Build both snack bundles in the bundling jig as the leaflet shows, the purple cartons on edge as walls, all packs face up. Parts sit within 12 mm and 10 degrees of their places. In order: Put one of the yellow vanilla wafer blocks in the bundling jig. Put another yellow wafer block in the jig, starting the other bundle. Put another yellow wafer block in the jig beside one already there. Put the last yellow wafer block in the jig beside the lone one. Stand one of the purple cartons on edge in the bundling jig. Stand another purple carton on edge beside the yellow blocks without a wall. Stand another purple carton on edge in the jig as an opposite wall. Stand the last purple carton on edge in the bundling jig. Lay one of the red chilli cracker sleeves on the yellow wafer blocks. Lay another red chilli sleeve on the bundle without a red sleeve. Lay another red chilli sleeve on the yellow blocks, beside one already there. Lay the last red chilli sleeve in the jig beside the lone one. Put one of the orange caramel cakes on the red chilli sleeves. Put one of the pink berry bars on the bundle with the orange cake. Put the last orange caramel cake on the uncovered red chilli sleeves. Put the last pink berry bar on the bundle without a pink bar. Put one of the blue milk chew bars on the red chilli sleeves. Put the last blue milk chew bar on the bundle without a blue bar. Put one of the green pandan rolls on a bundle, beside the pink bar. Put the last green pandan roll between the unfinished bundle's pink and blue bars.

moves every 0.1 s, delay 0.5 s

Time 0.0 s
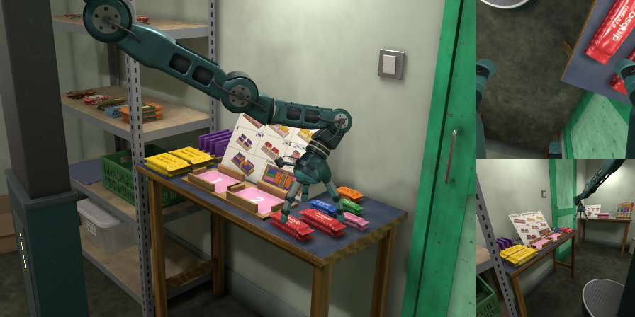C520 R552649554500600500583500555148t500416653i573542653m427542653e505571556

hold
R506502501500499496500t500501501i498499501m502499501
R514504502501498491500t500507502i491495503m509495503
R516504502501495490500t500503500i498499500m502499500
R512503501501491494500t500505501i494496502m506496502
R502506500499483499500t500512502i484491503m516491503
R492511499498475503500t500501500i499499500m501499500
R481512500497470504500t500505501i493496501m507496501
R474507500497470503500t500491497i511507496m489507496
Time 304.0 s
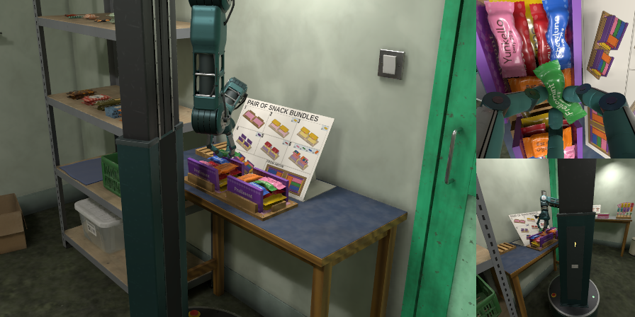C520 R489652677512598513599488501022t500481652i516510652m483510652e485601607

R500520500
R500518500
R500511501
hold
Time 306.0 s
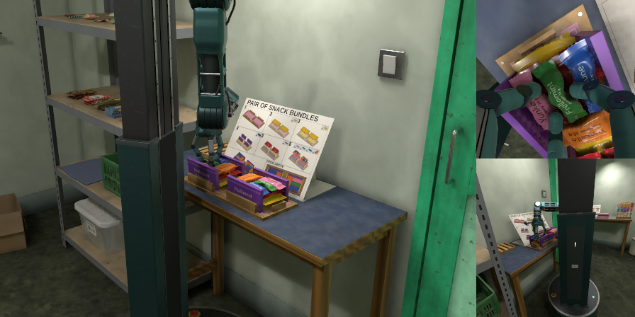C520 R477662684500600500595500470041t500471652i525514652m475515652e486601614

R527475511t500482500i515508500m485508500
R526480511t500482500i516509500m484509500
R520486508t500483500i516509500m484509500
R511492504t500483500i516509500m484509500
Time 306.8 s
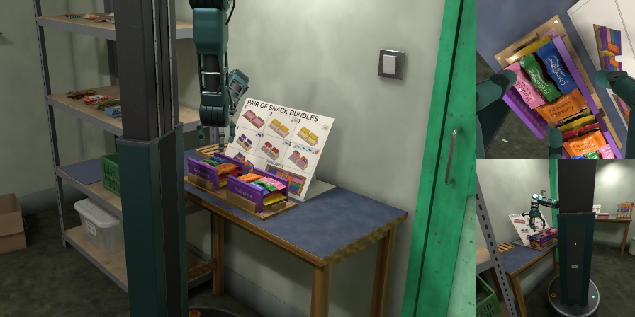C520 R487646688500600500595500470108t500437653i554531653m446531653e488600620

Rt500498499
hold
Rt500501500
hold
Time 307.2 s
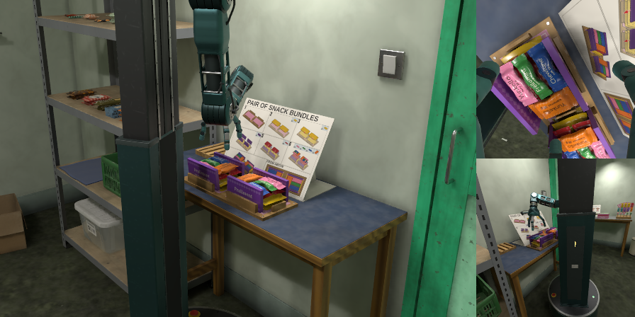C520 R490644689500600500595500470148t500419653i571541652m428541652e489599622

hold
hold
hold
hold
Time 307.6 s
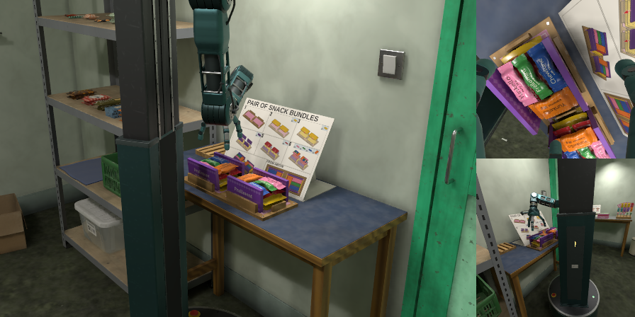C520 R490644689500600500595500470148t500416652i573542652m427542652e489599622

hold
hold
hold
hold
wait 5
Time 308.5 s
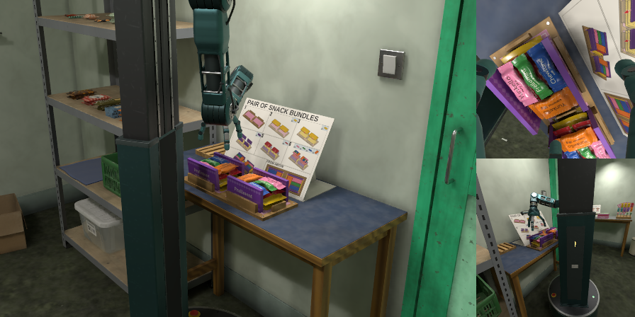C520 R490644689500600500595500470148t500416652i573542652m427542652e489599622

hold
hold
hold
hold
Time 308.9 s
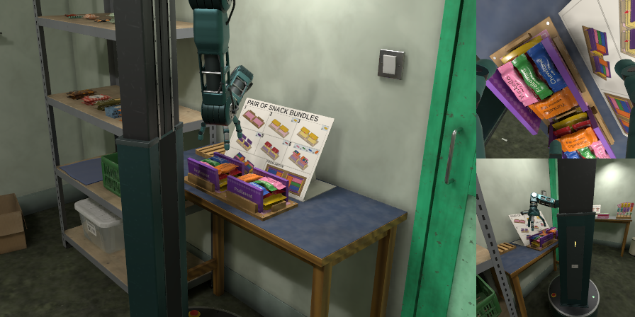C520 R490644689500600500595500470148t500416652i573542652m427542652e489599622

hold
hold
hold
hold
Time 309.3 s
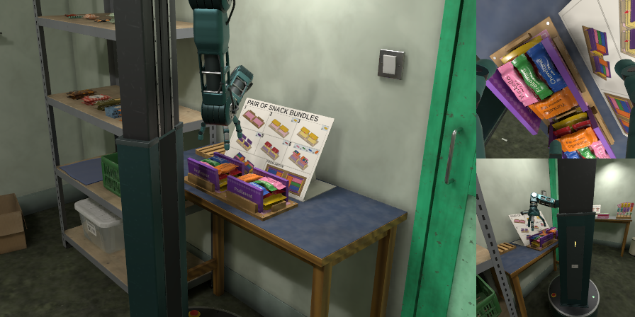C520 R490644689500600500595500470148t500416652i573542652m427542652e489599622

hold
hold
hold
hold
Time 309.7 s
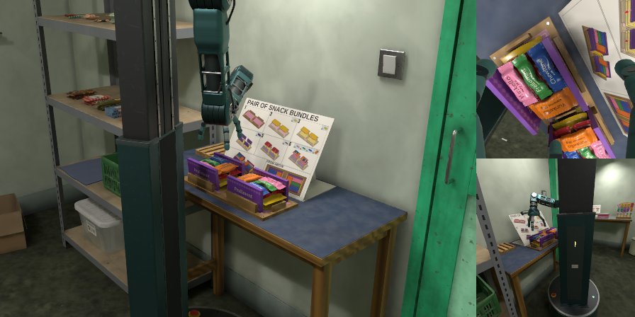C520 R490644689500600500595500470148t500416652i573542652m427542652e489599622

done
